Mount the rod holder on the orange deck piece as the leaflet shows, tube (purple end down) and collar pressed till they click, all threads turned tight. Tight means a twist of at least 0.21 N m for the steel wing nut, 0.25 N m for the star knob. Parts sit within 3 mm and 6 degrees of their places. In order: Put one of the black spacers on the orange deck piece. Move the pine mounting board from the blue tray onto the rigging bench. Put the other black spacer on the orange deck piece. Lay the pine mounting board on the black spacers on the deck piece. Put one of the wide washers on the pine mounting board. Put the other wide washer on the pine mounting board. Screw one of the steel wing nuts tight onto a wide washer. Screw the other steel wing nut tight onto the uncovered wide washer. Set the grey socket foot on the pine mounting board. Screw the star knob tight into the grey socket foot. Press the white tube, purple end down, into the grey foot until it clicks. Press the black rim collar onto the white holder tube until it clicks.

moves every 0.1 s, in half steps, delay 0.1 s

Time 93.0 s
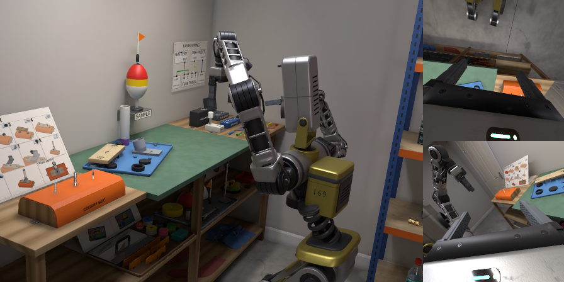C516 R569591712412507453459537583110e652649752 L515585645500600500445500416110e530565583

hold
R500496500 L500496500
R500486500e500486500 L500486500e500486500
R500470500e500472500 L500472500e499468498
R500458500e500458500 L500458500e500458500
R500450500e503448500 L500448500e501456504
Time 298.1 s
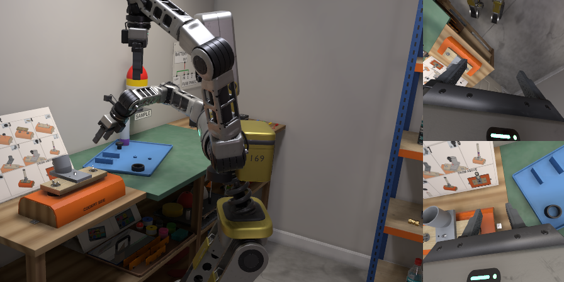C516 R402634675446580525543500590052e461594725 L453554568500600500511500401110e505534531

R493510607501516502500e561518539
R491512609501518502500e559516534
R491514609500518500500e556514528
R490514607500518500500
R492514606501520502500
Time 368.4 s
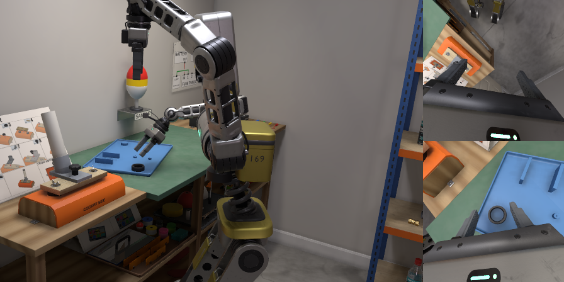C516 R432660719441575470456500590069e535603737 L453554568500600500511500401110e505534532

hold
hold
hold
hold
R497522497500500503500e497510500
R493544495
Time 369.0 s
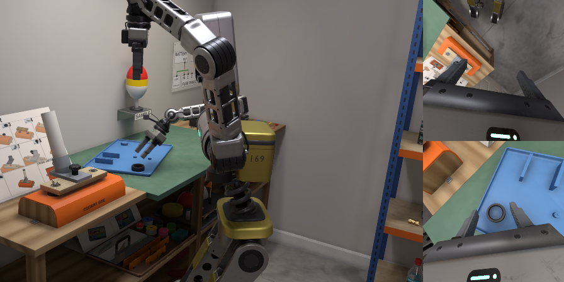C516 R432662719441575470455500589069e535604737 L453554568500600500511500401110e505534532

R493552495
R493552495
R495542497
R496528498
R497514500
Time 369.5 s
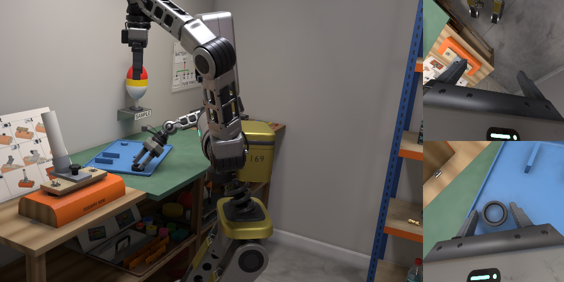C516 R430675718440574470455500589069e530605738 L453554568500600500511500401110e505534532

hold
hold
hold
R500500500500500500460
R500500500500500500460
R500500500500500500460
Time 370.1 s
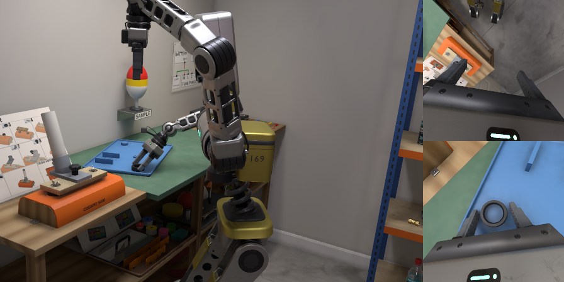C516 R430676718440574470455500589055e529605739 L453554568500600500511500401110e505534532

R500500500500500500490
R500500500500500500490
R500500500500500500490
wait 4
R500476500
R499450496500502500500e519498494
R490440485499504498500
R478434472497506497500
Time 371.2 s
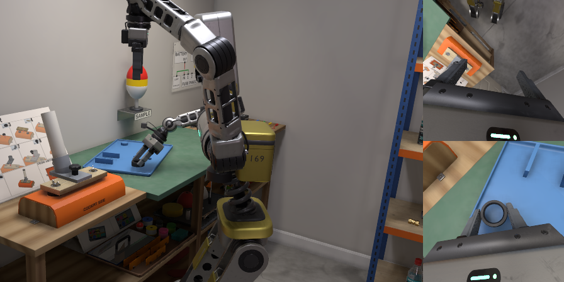C516 R430669717440574471456500590055e531605738 L453554568500600500511500401110e505534532

R467430460498508494500
R461426452499510496500
R458424449499510496500e452502512
R455424449499510496500
R454426447496510495500
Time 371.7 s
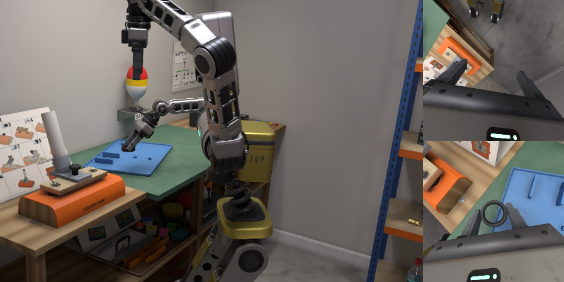C516 R419646704441577475465503593055e519603741 L453554568500600500511500401110e505534532

R454428447496510495500
R452428449499510496500
R450428448499510496500
R450430448498508494500
R450432448498508494500
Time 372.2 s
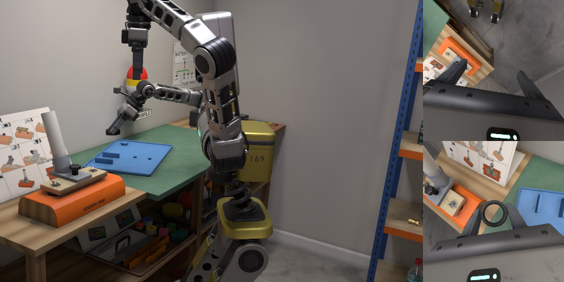C516 R405626690443579479473507596055e494601741 L453554568500600500511500401110e505534532

R448432447499510496500
R447432445499510496500e403470462
R447434445498508494500
R446436444498508494500
R444440442498508494500
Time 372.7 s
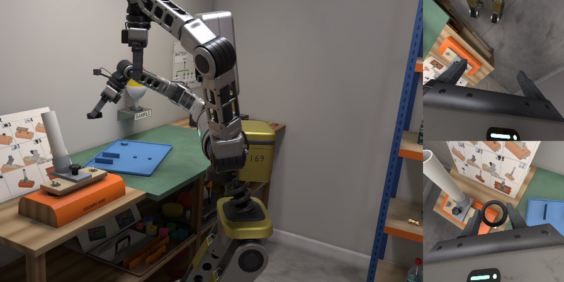C516 R392610676446582481481510598055e472595733 L453554568500600500511500401110e506534532

R441442442498508494500
R440446438496508493500
R440452435496508493500
R438462432498508491500
R438472429498508491500
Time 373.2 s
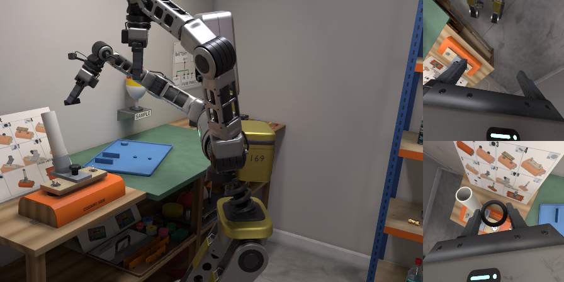C516 R374594657452586483491514599055e448582707 L453554568500600500511500401110e506534532

R444488430498508491500
R450504434498508491500
R464516449498506494500
R479522467499504496500
R491516487
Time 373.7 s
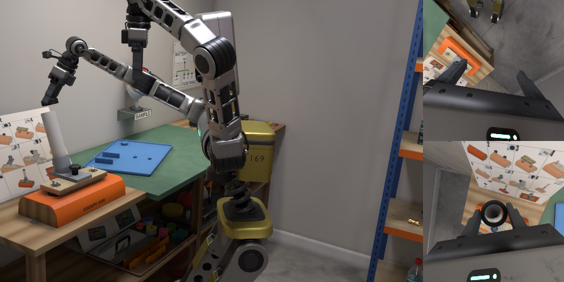C516 R363594642458589484498517599055e440578687 L453554568500600500511500401110e506534532

R497506497
hold
R500500500
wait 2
R499502498499502498500
R496504495
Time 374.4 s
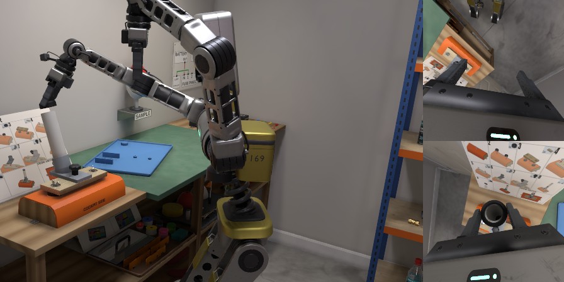C516 R362596641458590484498517599055e439579685 L453554568500600500511500401110e505534532

R493506495
R495510497
R497512497
R500510497499500498500
R503510497
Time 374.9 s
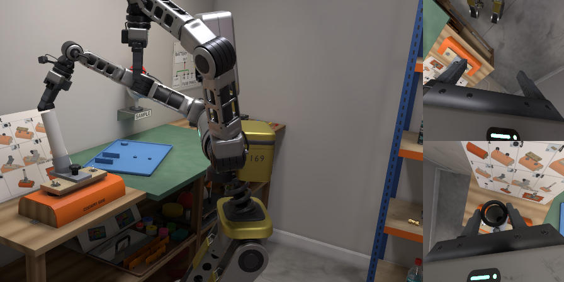C516 R361598640459590484499518598055e438580684 L453554568500600500511500401110e505534532

R504510499
R503510500
R503510497
R503512497
R503512497
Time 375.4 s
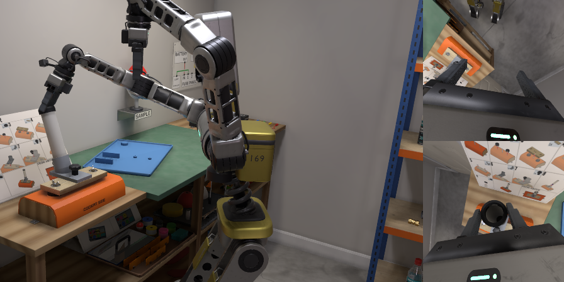C516 R362601639459590484499518598055e438581685 L453554568500600500511500401110e505534532

R503512497
R503512497
R503510497
R503510497
hold
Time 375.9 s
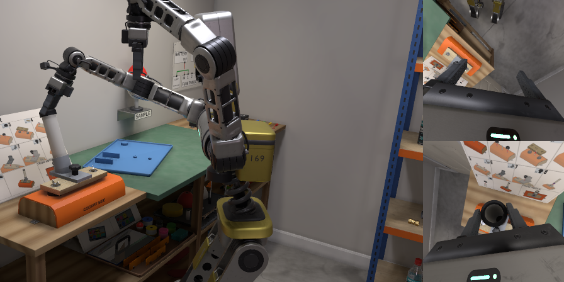C516 R363603639458589484499518598055e439583687 L453554568500600500511500401110e505534532

hold
R500500500500500500500
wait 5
R502506499500500497500
R503510497
R503514497
R505518496
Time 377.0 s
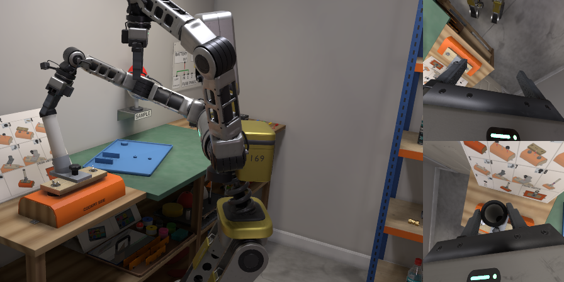C516 R363603639458589484499517598055e439583688 L453554568500600500511500401110e505534532

R505522496
R507524496
R507526496
R506522495500498494500
R503514497
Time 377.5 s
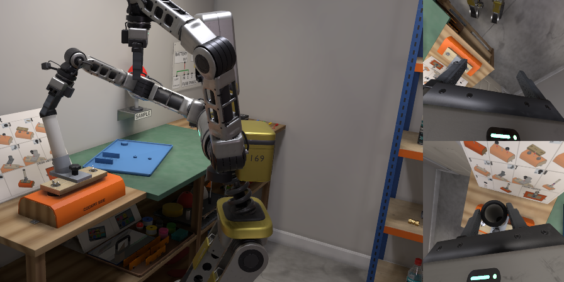C516 R363603639457589484499518598055e439583689 L453554568500600500511500401110e505534532

R500504497
R499498498
R497494500
R497492500
R497490500
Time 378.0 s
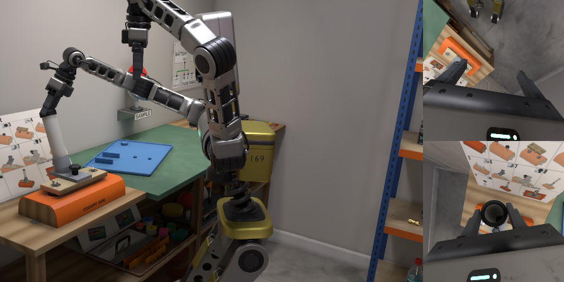C516 R363603639460590484499517599055e438583686 L453554568500600500511500401110e506534532

hold
hold
hold
R500500500500500500500
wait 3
R500500500500500500514
hold
hold
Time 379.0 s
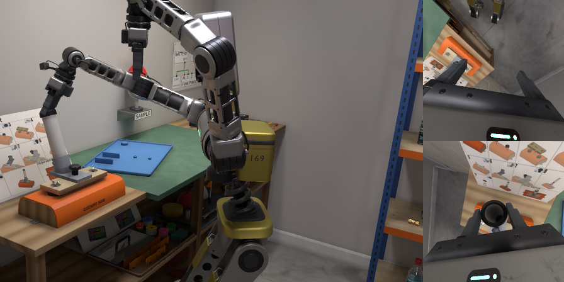C516 R363603639460590484499517599055e438582686 L453554568500600500511500401110e505534532

hold
R497492500
R490474504498500501500
R490460506
R500464506
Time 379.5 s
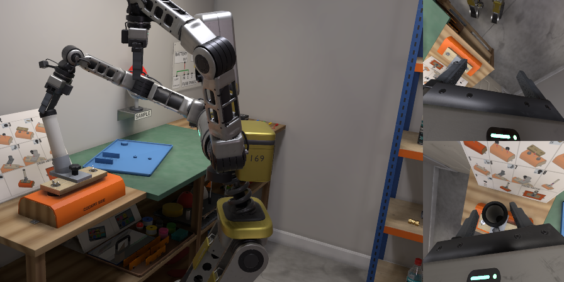C516 R361599640459590484499518598069e438580684 L453554568500600500511500401110e505534532

R518470505498500501531
R542472508500500503500
R564474513
R581480514
R587488517
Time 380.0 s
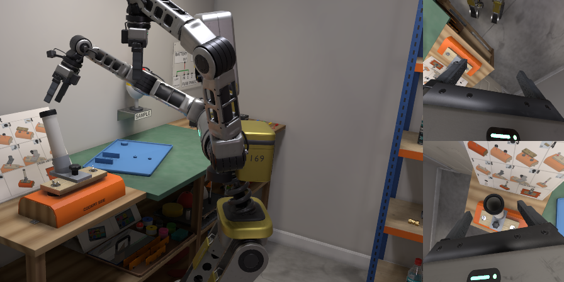C516 R372591642458589484499518598100e443578695 L453554568500600500511500401110e505534532

R585496518500500497500
R573498516
R556500512
R538500507
R518500503
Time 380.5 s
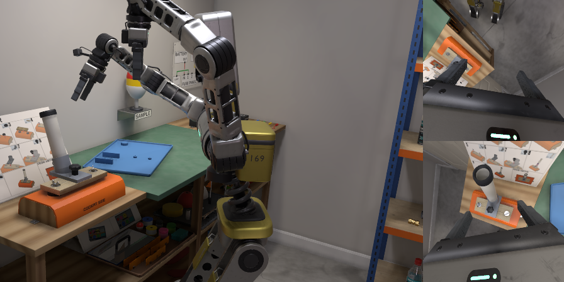C516 R391590646458589484499518598100e448579706 L453554568500600500511500401110e505534532

hold
hold
hold
hold
hold
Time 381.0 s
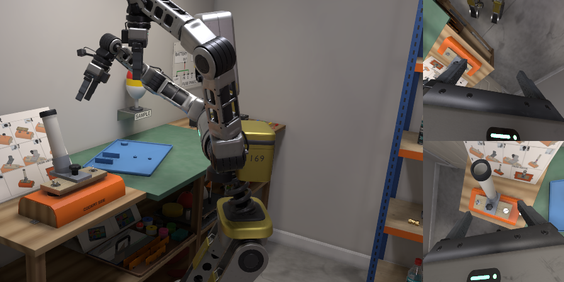C516 R393590646459590484499518598100e448579706 L453554568500600500511500401110e505534532

hold
hold
hold
hold
hold
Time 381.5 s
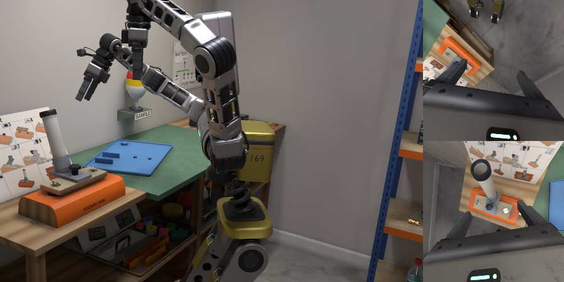C516 R393590646459590484499518598100e448579706 L453554568500600500511500401110e505534532

done
